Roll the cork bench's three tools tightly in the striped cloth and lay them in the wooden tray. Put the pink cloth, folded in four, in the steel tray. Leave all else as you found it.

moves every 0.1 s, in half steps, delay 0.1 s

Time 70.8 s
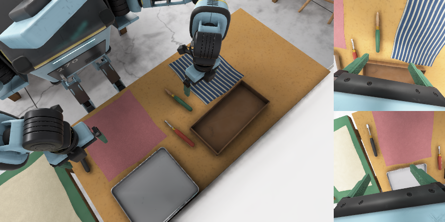C567 R437651283500600500579500562110e361608274 L526669348500600500578500562110e531626423

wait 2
R502502504501502498500
R506504509505504496500
R511506516509506494500
R515508521512510494500
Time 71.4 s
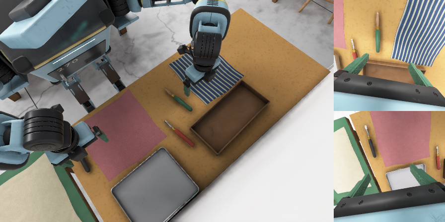C567 R437651284502600503580497560110e360609274 L526669348500600500578500562110e531626423

R520508527516514492500e498504499
R522508534520516490500e498502499
R526508539524520488500e498510496
R530506544529524487500e499514494
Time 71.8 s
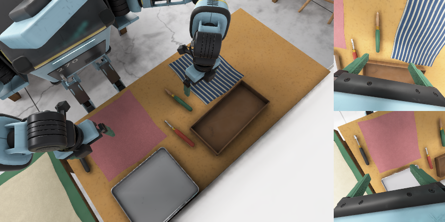C567 R442653290509599515585485550110e361610273 L526668348500600500578500562110e531626423

R533502549534526488500e496514495
R537496555537530487500e496514495
R540492557543534489500e496516495
R540484557549538491500e499518494
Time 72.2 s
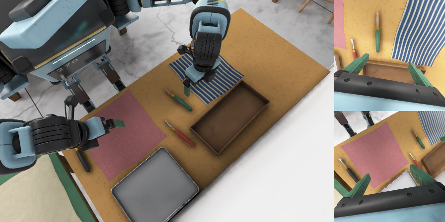C567 R449653302523591536591467525110e360613272 L526669348500600500578500562110e531626423

R542476558552540494500e495520494
R543464556558544496500e495520494
R544454552563546499500e492518494
R544444545569548504500e492518494
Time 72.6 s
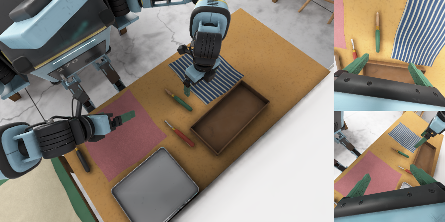C567 R458647314541570559591463481110e360616271 L526669348500600500578500562110e531626423

R544438535575548506500e492520494
R543432522580550509500
R543428509584550515500
R542428494589548518500
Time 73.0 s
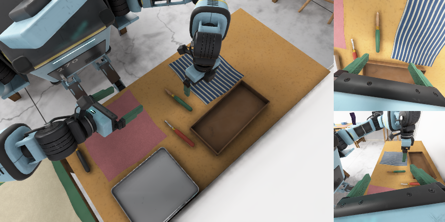C567 R468633320561536570577494436110e358620270 L526669348500600500578500562110e531626423

R539430477592548520500
R536438462597546524500e485516497
R531446448600546526500
R527462436601544528500
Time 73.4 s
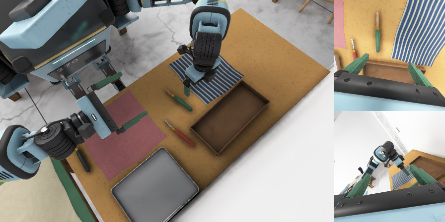C567 R476618315581503558547555431110e356624269 L526669348500600500578500562110e531626423

R520476425603542529500
R515492419605542530500
R506510418605542530500
R499526420603542529500
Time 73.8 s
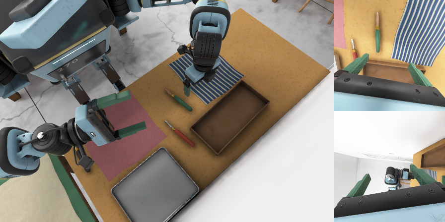C567 R480614298596491525513598484110e352627268 L526669348500600500578500562110e531626423

R489542424602540530500
R478556432599540531500e483508500
R469568445596542531500e483508500
R459580458593544532500e483508500
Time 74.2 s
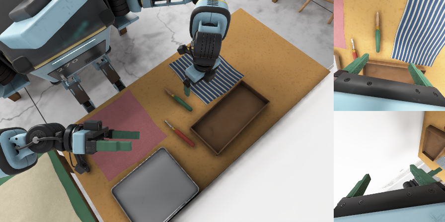C567 R477624283600508494497583555110e348631268 L526669348500600500578500562110e531626423

R451584469588544532500e483508500
R441588482582544533500e480504500
R432588495574544535500e482500501
R426584505568544535500e484504501
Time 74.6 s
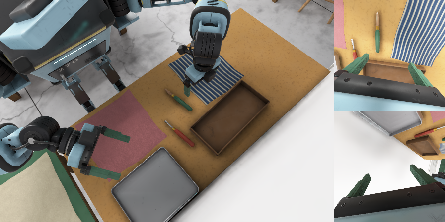C567 R466643277588541478508533594110e344633268 L526668348500600500578500562110e531626423

R421580513564542537500
R416574523557542537500
R414566529549540538500
R412558532543538539500e487504501
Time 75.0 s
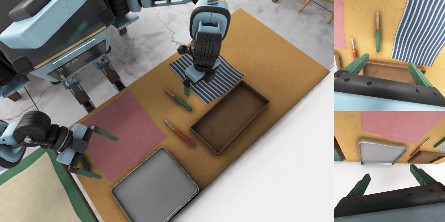C567 R448660281566573480535495594110e340633268 L526669348500600500578500562110e531626423

R411548534539536538500e487508501
R413540533533532537500e489506502
R417530531527530535500e493504502
R423524530522526534500
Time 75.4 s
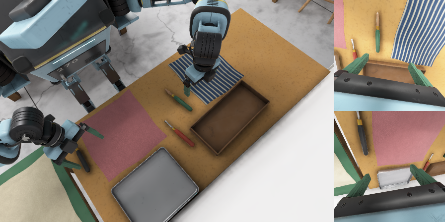C567 R429670288538592489560484578110e337635269 L526668348500600500578500562110e531626423

R430518528518522533500
R436512523513520529500
R443508520511518526500e493506500
R450504518509514522500e493510500
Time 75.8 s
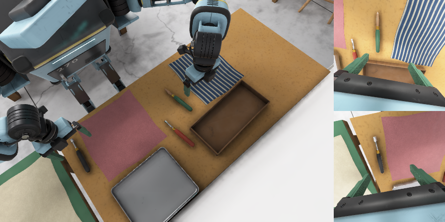C567 R414673294515599496576491565110e335634269 L526669348500600500578500562110e531626423

R458502514506510519500
R467502511504508515500
R477502508504506511500
R485500504502504507500
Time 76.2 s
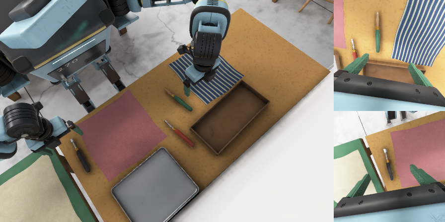C567 R405674296502600499581498559110e334635269 L526669348500600500578500562110e531626423

hold
R499500502
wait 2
R500500500
hold
L498500499499500502500
L492500497499502504500
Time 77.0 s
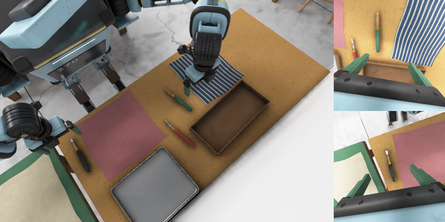C567 R404674297500600500582500558110e333635269 L526669348500600500578500562110e531626423

L488502496498502506500
L484502495496502509500
L478502493495502514500e500502503
L473502490495504516500e500500500
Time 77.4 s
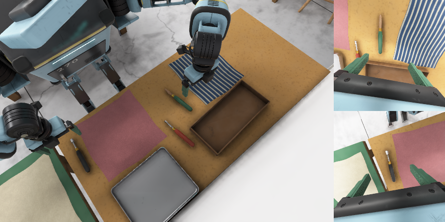C567 R404674297500600500582500558110e333635269 L524669347496600498579504561110e532627423

L469500487493504517500e500500500
L464500488493504520500e500502503
L459496488491504523500e500502503
Re500498500 L455494484488504526500e500500503
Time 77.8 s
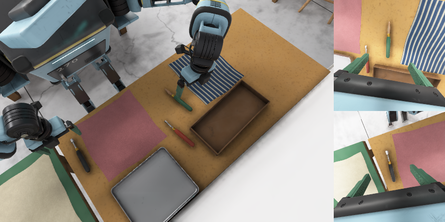C567 R404674297500600500582500558110e333635269 L517669345483598494579517558110e532627424

L451490482487504531500e500504503
L450484480486502532500e500504503
L448478479485502534500e500504503
L447472478485500537500e500502500
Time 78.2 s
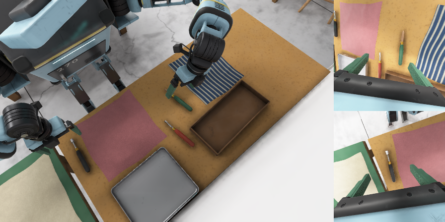C567 R404674297500600500582500558110e333635269 L507667341462591486575539554110e532627424

L446468475484498538500e500504503
L447460474483496540500e500502507
L450454473482494541500e501506506
L455446470481492543500e500504507
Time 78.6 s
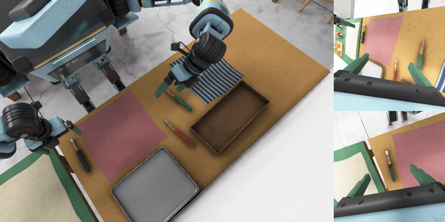C567 R404674297500600500582500558110e333635269 L495660336439575476560564548110e532628425

L462440467482488544500e501506506
L471436466484486545500e499508504
L480432463483484547500e502508504
Re503506500 L491430461484480548500e501506506
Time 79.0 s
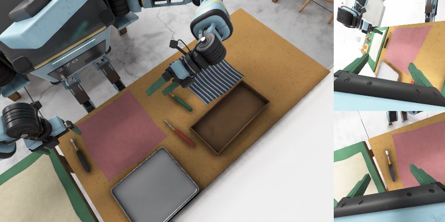C567 R404674297500600500582500558110e333635269 L487647329421548462532585542110e532629426

L502428460487476548500e503506510
L515428459490472547500e502506507
L526432457492470548500e501506508
L539440457494468548500e501508508
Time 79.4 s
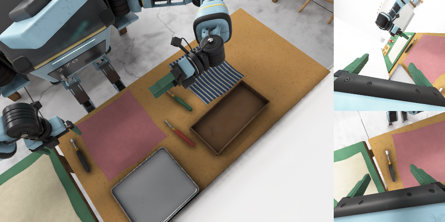C567 R404674297500600500582500558110e333635269 L487632320418515445493593535110e532630427

L551446458497466548500e501506508
L562456459502464548500e501506508
L571468461507464548500e501508506
L579482464511464546500e501506506
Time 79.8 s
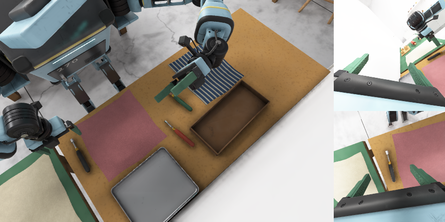C567 R404674297500600500582500558110e333636269 L497620311434487426453584527110e532631428

L584496467514462545500e501506508
L584512470518462546500e501508506
L583526475522466544500e501508506
L580538479526468542500e500506503
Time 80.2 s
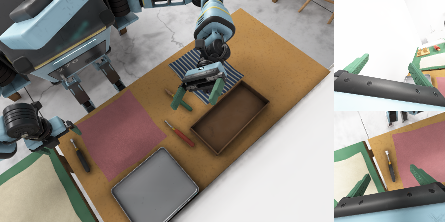C567 R404674297500600500582500558110e333636269 L515619303463478410422560517110e532632430

L573556485531470543500e501508506
L563564492534474542500e500508510
Re500502500 L553574499536478542500e500508507
Re500502500 L544576505536480542500e500506507
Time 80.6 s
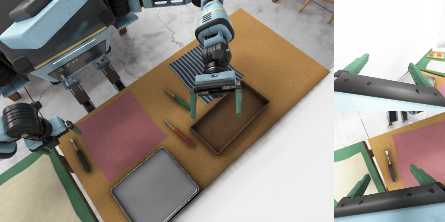C567 R404674297500600500582500558110e333636269 L530630300489491401405529508110e532633431

L530584510536484542500e500506507
L514584511540490544500e500504500
L498568496542492551500
L473534463538494556500
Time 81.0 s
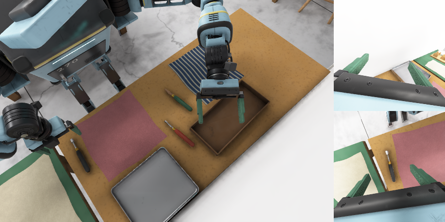C567 R404674297500600500582500558110e333636269 L537647301499518402400497500110e532635432

L455502437536492552500
L443484428536492546500
L439478438534490542500
L442492450535488536500
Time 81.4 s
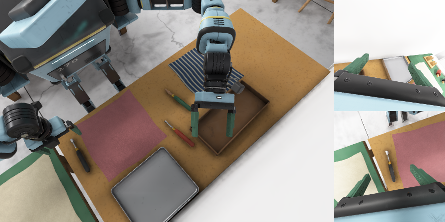C567 R404674297500600500582500558110e333636269 L529650290492542410409460489110e531630417

L454520468541488525500
L472550487547488514500
L488562503548490506500
L494564515549492501500
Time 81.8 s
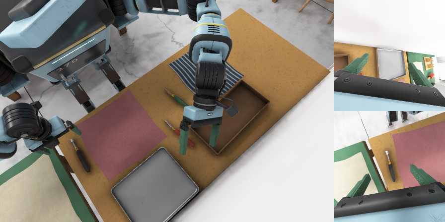C567 R404674297500600500582500558110e333636269 L519654283489565425420449467110e526624401

L496556522544492500500
L498548523541492498500
L497540525540492497500
L495532526537492497500
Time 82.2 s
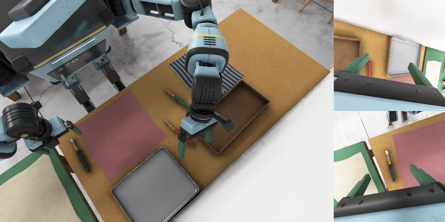C567 R404674297500600500582500558110e333636269 L518666287492586450423463448110e522622391

L495524526534492498500
L497520525531492498500
L495514524528492499500
L493510522525492496500
